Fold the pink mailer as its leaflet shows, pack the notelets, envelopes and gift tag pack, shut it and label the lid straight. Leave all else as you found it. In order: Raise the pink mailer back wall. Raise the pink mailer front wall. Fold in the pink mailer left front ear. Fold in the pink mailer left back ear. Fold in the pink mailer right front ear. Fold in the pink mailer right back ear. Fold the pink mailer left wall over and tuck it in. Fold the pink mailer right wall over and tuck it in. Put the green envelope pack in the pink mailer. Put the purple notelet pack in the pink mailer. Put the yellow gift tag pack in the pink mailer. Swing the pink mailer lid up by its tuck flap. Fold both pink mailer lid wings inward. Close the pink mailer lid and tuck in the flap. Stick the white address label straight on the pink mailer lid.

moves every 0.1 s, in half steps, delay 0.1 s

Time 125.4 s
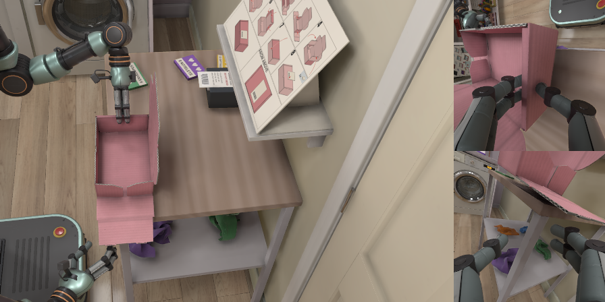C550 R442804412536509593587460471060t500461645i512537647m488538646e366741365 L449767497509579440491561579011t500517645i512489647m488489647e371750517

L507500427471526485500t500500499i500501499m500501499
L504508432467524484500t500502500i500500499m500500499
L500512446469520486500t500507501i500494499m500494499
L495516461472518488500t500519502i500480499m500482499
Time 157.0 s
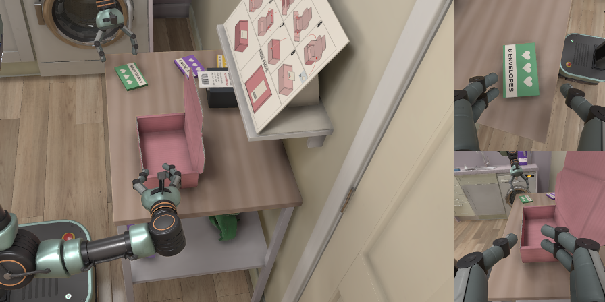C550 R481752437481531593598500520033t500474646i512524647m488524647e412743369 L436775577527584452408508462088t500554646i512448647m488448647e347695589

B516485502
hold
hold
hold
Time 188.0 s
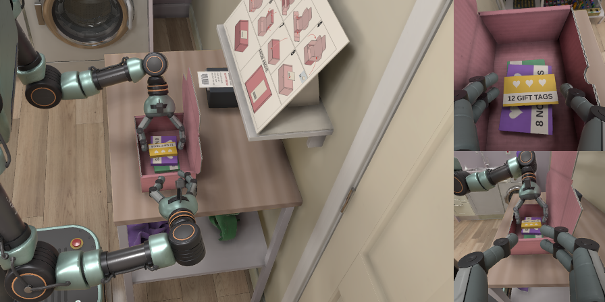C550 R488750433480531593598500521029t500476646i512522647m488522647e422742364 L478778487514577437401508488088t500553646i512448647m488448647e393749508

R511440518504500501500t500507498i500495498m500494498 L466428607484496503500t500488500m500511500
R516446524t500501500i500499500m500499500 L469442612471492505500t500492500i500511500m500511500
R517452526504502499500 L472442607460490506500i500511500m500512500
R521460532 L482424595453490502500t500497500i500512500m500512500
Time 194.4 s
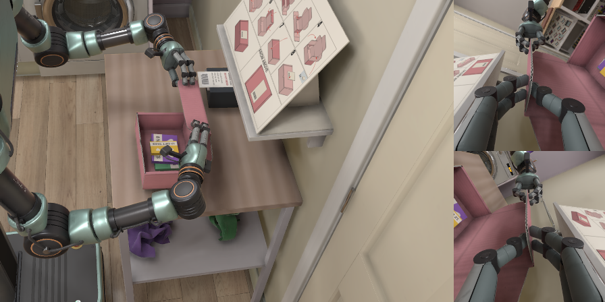C550 R501738465505508600533406506000t500493645i512506646m488508647e422748391 L493738508544508410467594493000t500506645i512493646m488491646e390743542

R489480494489500553500 L489482496489500553500
R464488476493500529500 L460488479495500530500
R432502457502500488500 L429504459504500489500
R406520441510500455500 L404520440510500455500
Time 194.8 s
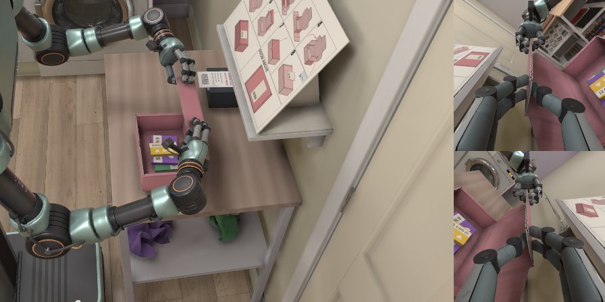C550 R499735463502514599552415511000t500493645i512506646m488508647e422748389 L490736507541513410449585489000t500506645i512493646m488491646e389743543

R397534434514498437500i500487493m500480490 L397534434513502439500
R405554436515498431500 L403554436513502433500
R419570445515498433500 L416572446512500435500
R431590459514500437500 L429592461514500437500
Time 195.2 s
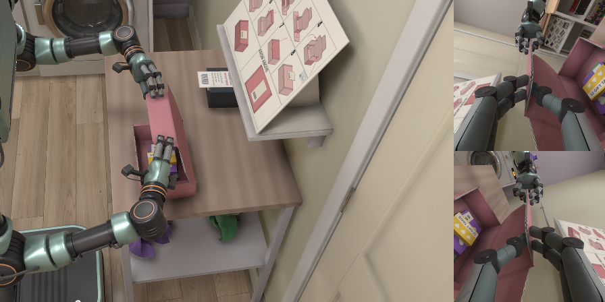C550 R479742451506504600516401503000t500493645i512506646m488508647e400749372 L470742494544504411485599497000t500506645i512493646m488491646e366747537

R437604474513500439500 L437606474513500439500
R449610484511500445500 L448612486511500445500
R463596490508500456500 L463598492509500457500
R500524500502500488500 L500528500503502490500
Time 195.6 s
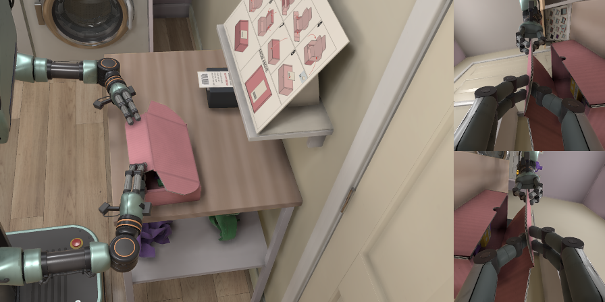C550 R466762445505492600473404494000t500493645i512506646m488508647e388748370 L457762488544492411528596505000t500506645i512493646m488491646e355748525

R537442508495500522500 L535446509497502524500
R555392511489498541500 L555396513493500542500
R553388511490498545500t500516492i500489495m500485493 L555390513492500546500t500486493i500513494m500514494
R536422507494500532500t500506497i500495498m500494498 L536422507494500532500t500494497i500505498m500505498
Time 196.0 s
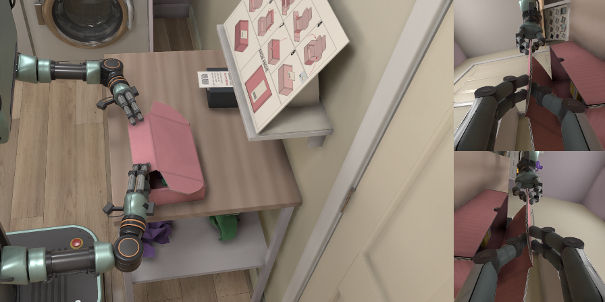C550 R471756446505495600479402496000t500493645i512506646m488507646e391748370 L462757489544494411521598504000t500506645i512493646m488492646e358749527

R514466502t500499500i500499500m500501500 L514464502t500501500i500500499m500498500
Rt500498500i500501500m500503500 Lt500502500i500499500m500497501
Rt500498500i500503500m500504500 Lt500503499i500498499m500496500
Rt500497499i500504499m500505500 Lt500504500i500497500m500495500
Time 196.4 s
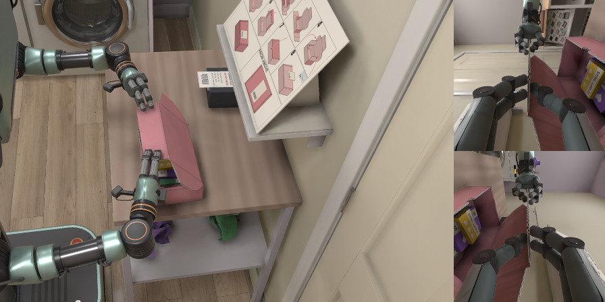C550 R476747447506498600493400499001t500490646i512508646m488508647e396748367 L467747490545498411507600502001t500508645i512490647m488490646e362748531

Rt500490499i500510500m500510500 Lt500510500i500491500m500491500
R498500499t500489499 Li500491500m500493501
Rt500493500 Lt500507500i500494500
hold
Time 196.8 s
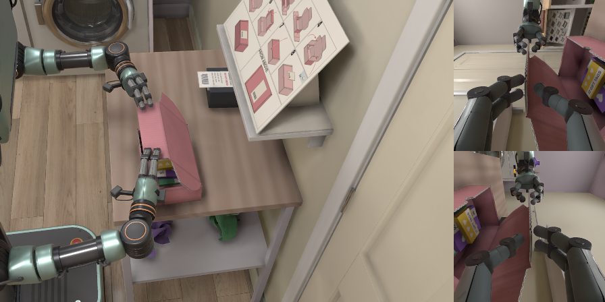C550 R476747447506498600493400498017t500482645i512516646m488516646e395748368 L466747490545498411507600502016t500517645i512484647m488483646e361748531

R499498496 L496498505499500502500m500499500
R505498464496504505500 L490496537500496506500
R513494426493510515500t500502500i500499500m500498500 L483494572500490515500t500499501i500502500m500502500
R516492417487520529500t500503499i500497499m500497499 L483492581500480532500t500497499i500503499m500504499
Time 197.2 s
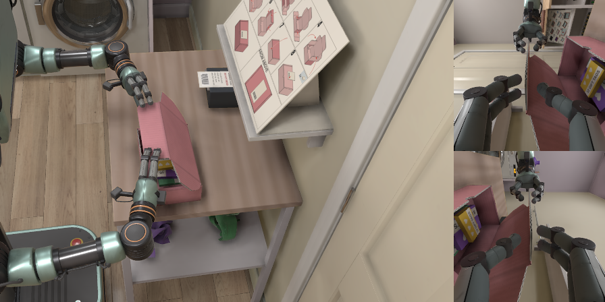C550 R476747444507499600495400499022t500479645i512518646m488519646e396747364 L466747493546499411505600501021t500520645i512481646m488481647e360747534

R518490430480530544500t500501500i500499500m500498500 L488492570501470549500t500499500i500501500m500502500
R518490451477536552500t500505499i500496499m500496499 L496490551501464557500
R520492469477536552500t500500501i500500501m500500501 L505490537501464557500
R520492483479534548500t500504499i500496499m500496499 L511492525500466552500
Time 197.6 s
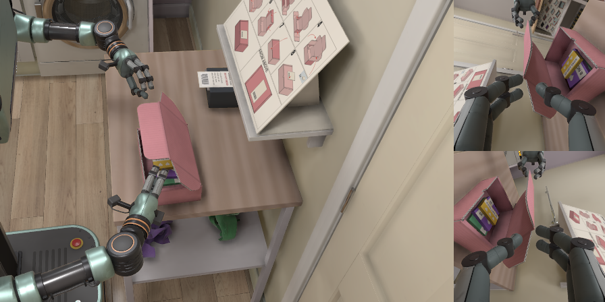C550 R480746429523517596524403511018t500482645i512517646m488516646e395732340 L464746508559516421474597501018t500518645i512483646m488483647e350733555

R519494491480532544500t500498501i500501501m500501501 L514494517499468548500
R516494495483528541500 L513494511501470544500
R515496500482528543500t500498501 L515496505501472544500
R515500507482530545500 L516500501499470548500
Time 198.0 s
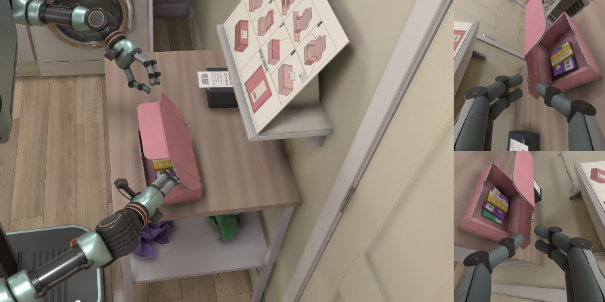C550 R485745427534540585556418515016t500483645i512516646m488516647e399725333 L467745512566540436443582492018t500518645i512483646m488483647e350726563

R515502507484530539500i500501500m500501500 L515502499499472544500
R510502503489518522500 L508502501500482525500
R502500501496506507500
hold
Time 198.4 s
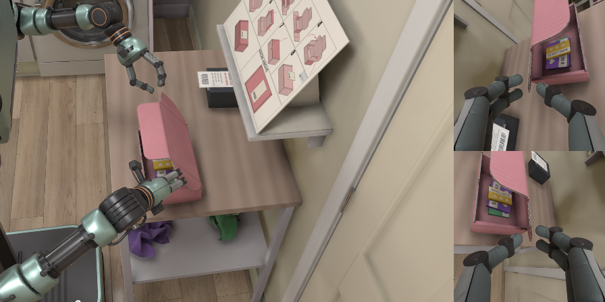C550 R488746427537557573576437512018t500482645i512517647m488517647e403734342 L470746513563557447425563480018t500518645i512483646m488483647e358735556

R494498498500500500500
R496498499
hold
hold
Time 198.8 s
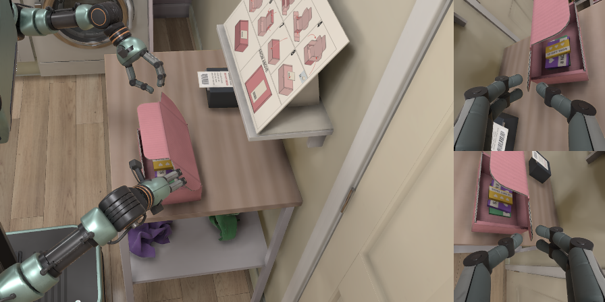C550 R488746427537558573577437511018t500482645i512517647m488517647e403734342 L470746513563558448425563480018t500518645i512483646m488483647e358735556

hold
R496498501 L496496499
hold
hold
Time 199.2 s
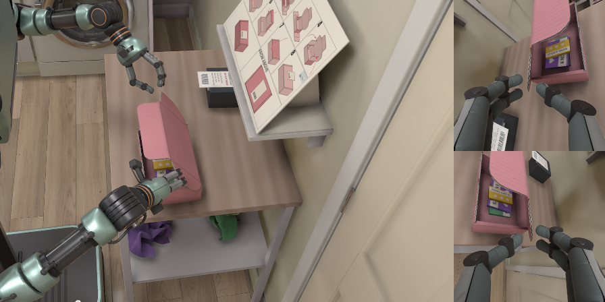C550 R488746428537558573577437511018t500482645i512517647m488517647e403734342 L470746513563558447425563480018t500518645i512483646m488483647e358735556

L497498501
hold
R499498502t500502500i500498500m500498500 L498500499t500499500i500502500m500502500
R505506512t500503499i500498499m500497499 L509508492
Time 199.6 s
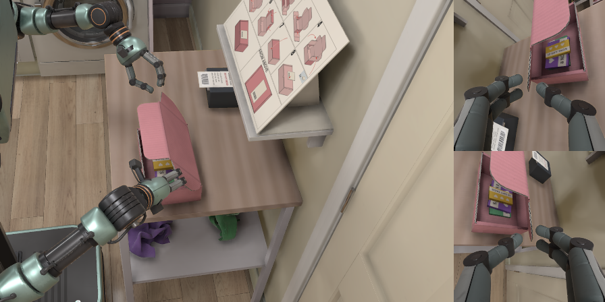C550 R488746428537558573577437511018t500482645i512517647m488517647e403734342 L470746513563558447425563480018t500518645i512483646m488483647e358734557

R515518526t500502500i500498500m500498500 L520518483500498500500i500501500
R521526534500498500500 L526524477t500499500i500501500m500502500
R522524536t500501500i500498500m500498500 L529526476499498502500i500501500
R513516525499498502500t500504500i500495500m500495500 L518516483t500496500i500504500m500505500
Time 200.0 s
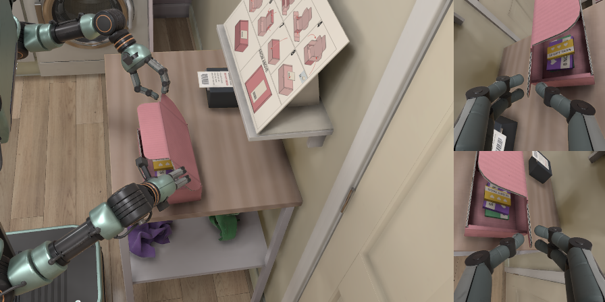C550 R491750433536558573577437512014t500484645i512515647m488515647e403743356 L474750509563557448425563479015t500517645i512484646m488486647e362743545

Rm500495500 L504504493i500504500m500505500
Rt500504500i500495500m500495500 Lt500496500i500504500m500505500
Rt500504500i500495500m500495500 Lt500496501i500505500m500505500
Rt500504500i500495500m500495500 Lt500496501m500505500
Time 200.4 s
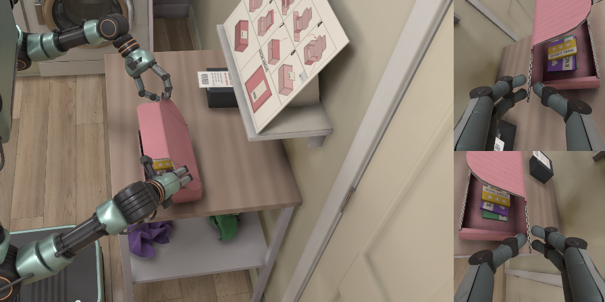C550 R492751435535558574577438513005t500488645i512510647m488510647e404746364 L476752508563558448425563479007t500513645i512488646m488490647e365746538

Rt500504500i500495500m500495500 Lt500496500i500505500m500505499
Rt500501499i500499499m500498499 Lt500494500i500505500m500501500
Rt500504498i500497498m500497498 Lt500498499i500500499m500502499
Rt500505497m500496497 Lt500496498i500502499m500504498
Rt500506498i500496499m500496498 Lt500495497i500503498m500507497
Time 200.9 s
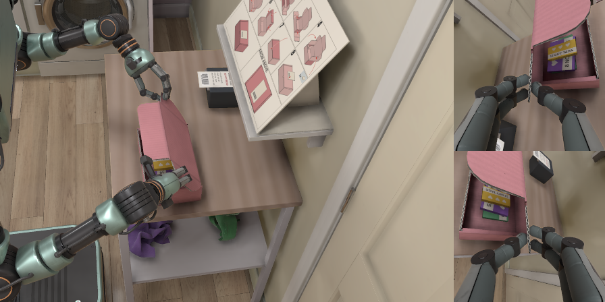C550 R492751435535558573577438513000t500490645i512507646m488507647e404746363 L476752508563558448425562479001t500510646i512492647m488492647e365746538

hold
Li500504499
Lt500495498m500506498
Ri500496498 L498498499500498500500
R496498501510516509500 L497498497488482505500
R491500501521538519500 L495500496474464511500
R489500503525550527500 L494500492464452514500
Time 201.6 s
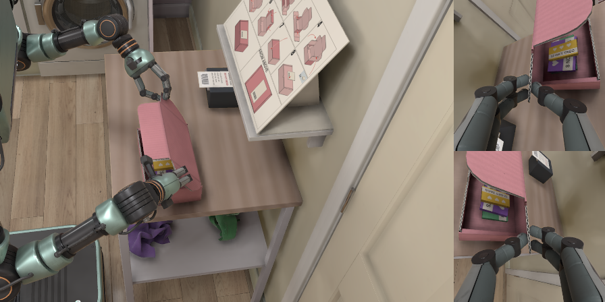C550 R492751435536557573579439508000t500491645i512507646m488507647e403746363 L476752508564557449425561473000t500509646i512493646m488493647e364746537

R487498507526552529500 L495498490464450516500
R493496510525550533500i500498499m500493497 L498496487462452520500
R495494515525546539500 L501494484463454524500
R494494519526544544500 L504492480457456528500i500501499
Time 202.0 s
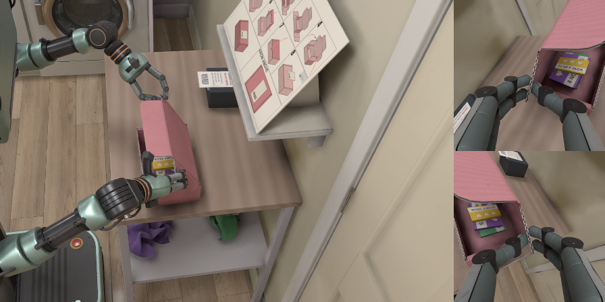C550 R491751436551554567585459469000t500492645i512506646m488510647e392749370 L475752507574554459435541436000t500509645i512494646m488491648e358748528

R491494520530540543500 L505494477456460528500
R488498524535536541500 L502496475451466522500
R484500524543534537500 L496498472447468515500
R481502526550534528500 L493502468444468503500
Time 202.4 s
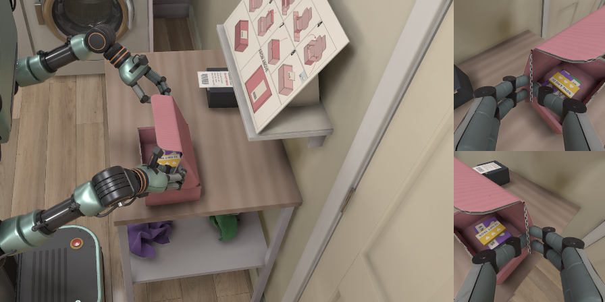C550 R490751440553556564579494439000t500492645i512507646m488509646e389751383 L476751503575556464453506412000t500509645i512492646m488492647e361751514

R479506527553534517500 L494506467445468495500
R473518519542522492500i500496499m500494499 L484518472463478478500
R465530506525508468500 L471530480487492460500
R465536497513500458500 L466538487504500455500
